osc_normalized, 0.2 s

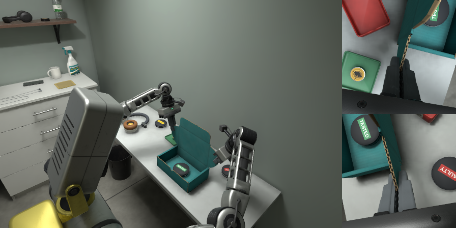R 573 -100 139, 2 47 -89, 100 -3 0, 2. L 572 183 157, 1 -32 -95, -100 -4 0, 2. Base. Camera 0 -457 749, 56 65 -51, 76 -65 1

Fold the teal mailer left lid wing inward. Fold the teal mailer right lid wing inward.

[-0.040, 0.005, -0.003, -0.002, 0.001, -0.222, 1.00, -0.034, -0.008, 0.001, -0.002, -0.002, 0.219, 0.99, 0.000, 0.000, 0.000]
